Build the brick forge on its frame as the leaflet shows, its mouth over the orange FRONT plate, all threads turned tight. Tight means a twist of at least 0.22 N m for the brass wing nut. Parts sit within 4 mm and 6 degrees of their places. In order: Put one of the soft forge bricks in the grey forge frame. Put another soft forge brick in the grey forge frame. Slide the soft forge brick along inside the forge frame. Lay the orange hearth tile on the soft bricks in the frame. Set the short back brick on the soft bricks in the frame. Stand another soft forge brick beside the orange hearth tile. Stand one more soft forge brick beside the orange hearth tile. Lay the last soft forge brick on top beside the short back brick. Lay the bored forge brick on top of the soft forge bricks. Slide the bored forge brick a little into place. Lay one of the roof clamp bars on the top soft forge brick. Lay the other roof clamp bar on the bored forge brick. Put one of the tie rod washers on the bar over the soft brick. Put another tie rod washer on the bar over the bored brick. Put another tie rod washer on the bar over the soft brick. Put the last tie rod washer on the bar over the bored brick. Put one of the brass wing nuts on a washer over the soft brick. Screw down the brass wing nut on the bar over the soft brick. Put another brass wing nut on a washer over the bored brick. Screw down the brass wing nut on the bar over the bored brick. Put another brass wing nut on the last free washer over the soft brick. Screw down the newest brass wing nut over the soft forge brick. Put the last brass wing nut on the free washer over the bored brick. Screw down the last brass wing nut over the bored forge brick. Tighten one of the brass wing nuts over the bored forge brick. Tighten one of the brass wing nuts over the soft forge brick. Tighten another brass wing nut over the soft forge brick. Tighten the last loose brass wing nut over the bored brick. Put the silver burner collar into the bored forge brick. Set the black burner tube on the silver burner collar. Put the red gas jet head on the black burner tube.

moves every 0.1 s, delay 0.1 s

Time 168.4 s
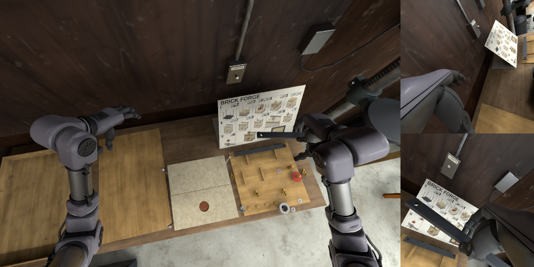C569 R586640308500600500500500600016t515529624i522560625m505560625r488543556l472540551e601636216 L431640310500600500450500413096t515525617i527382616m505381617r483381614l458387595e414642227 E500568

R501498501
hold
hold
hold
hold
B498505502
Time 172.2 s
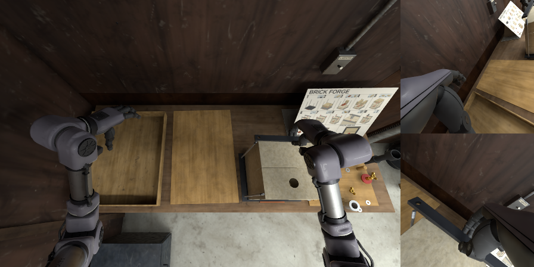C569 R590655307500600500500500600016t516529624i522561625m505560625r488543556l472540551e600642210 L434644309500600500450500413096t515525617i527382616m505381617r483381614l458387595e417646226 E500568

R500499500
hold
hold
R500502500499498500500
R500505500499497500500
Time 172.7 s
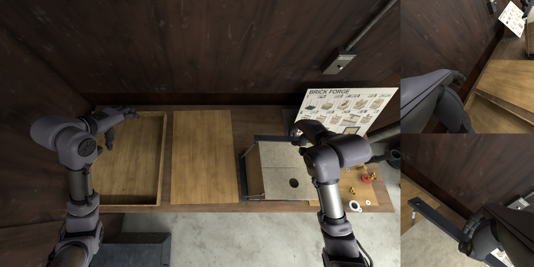C569 R589655307500600500499500600016t516529624i522561625m505560625r488543556l472540551e599642210 L434644309500600500450500413096t515525617i527382616m505381617r483381614l458387595e417646226 E500568

R500505500499498500500
R500503500
R500501500500499500500
hold
hold
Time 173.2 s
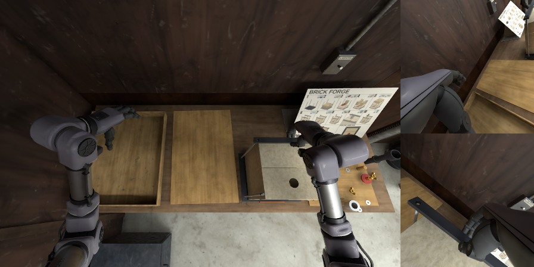C569 R589658307500600499496501600016t516529624i522561625m505560625r488543556l472540551e600642209 L434644309500600500450500413096t515525617i527382616m505381617r483381614l458387595e417646226 E500568

R500498501
hold
hold
R500499500
R500501500t502528489
R500503500
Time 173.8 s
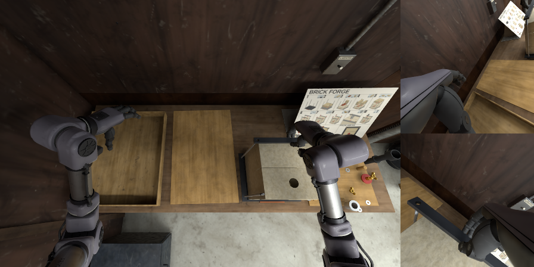C569 R589658307500600499496501600016t516529624i522561625m505560625r488543556l472540551e600642209 L434644309500600500450500413096t515525617i527382616m505381617r483381614l458387595e417646226 E500568

R500504500
R500504501
R501504501500500499500
R501504500
R500504500
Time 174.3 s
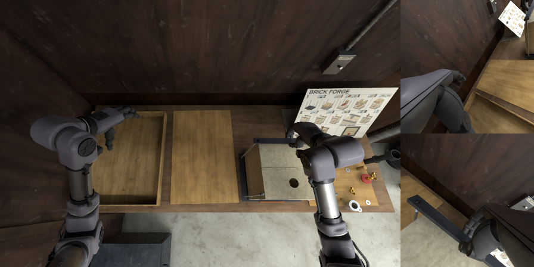C569 R589661307500600499496501600016t515529624i522561625m505560625r488543556l472540551e598643209 L434644309500600500450500413096t515525617i527382616m505381617r483381614l458387595e417646226 E500568

R500504500
R500504500
R500505500
R500505500
R500504500
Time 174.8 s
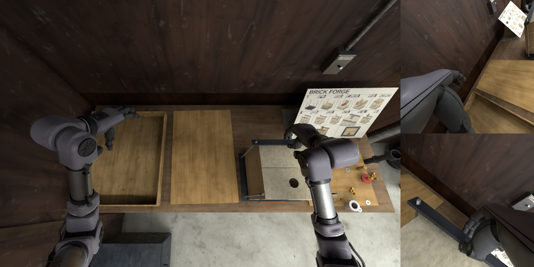C569 R589664307500600499496501600016t515529624i522561625m505560625r488543556l472540551e596644208 L434644309500600500450500413096t515525617i527382616m505381617r483381614l458387595e417646226 E500568

R500504500
R500503500
hold
hold
R500500500t502524492i499487495m500489495
R500501500t501510497i500494498m500495498
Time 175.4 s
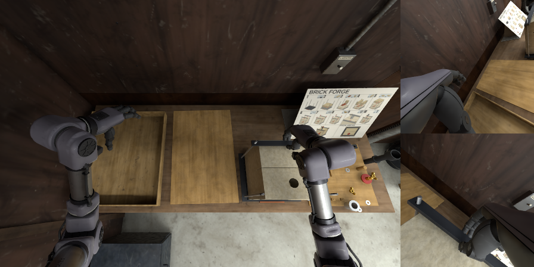C569 R589666307500600499496501600016t515529624i522561625m505560625r488543556l472540551e595645207 L434644309500600500450500413096t515525617i527382616m505381617r483381614l458387595e417646226 E500568

Rt500499500i500501500m500501500
R500500500
Ri500502500m500501500
R501498500t500500499m500501500
R502488502t500499500i500503500m500502500
